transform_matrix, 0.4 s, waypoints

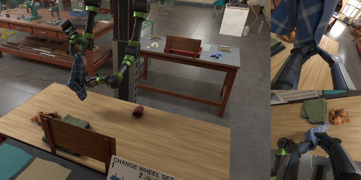R 612 -64 1240, 46 21 -86, 12 -98 -17, 0, tips 0 -7 145, 12 3 147, -12 3 147. L 572 -24 1011, 32 -89 -33, -88 -41 23, 0, tips 0 4 145, 12 -4 148, -12 -4 146. Base. Camera 1743 806 1832, -80 -29 -53, -36 93 3
right matrix: 0.880 0.123 0.459 0.612 0.029 -0.978 0.206 -0.064 0.474 -0.168 -0.864 1.240; gripper: 0.000; thumb: 0.000 -0.007 0.145; index: 0.012 0.003 0.147; middle: -0.012 0.003 0.147
left matrix: 0.338 -0.885 0.320 0.572 -0.221 -0.405 -0.887 -0.024 0.915 0.229 -0.332 1.011; gripper: 0.000; thumb: 0.000 0.004 0.145; index: 0.012 -0.004 0.148; middle: -0.012 -0.004 0.146
base: 0.000 0.000 0.000

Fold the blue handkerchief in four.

right matrix: 0.845 0.177 0.504 0.617 0.061 -0.969 0.239 -0.074 0.531 -0.172 -0.830 1.230; thumb: 0.000 0.020 0.128; index: 0.012 -0.020 0.133; middle: -0.012 -0.021 0.133
left matrix: 0.209 -0.888 0.410 0.585 -0.382 -0.460 -0.801 -0.001 0.900 0.011 -0.435 1.023; thumb: 0.000 -0.025 0.126; index: 0.012 0.020 0.134; middle: -0.012 0.019 0.134
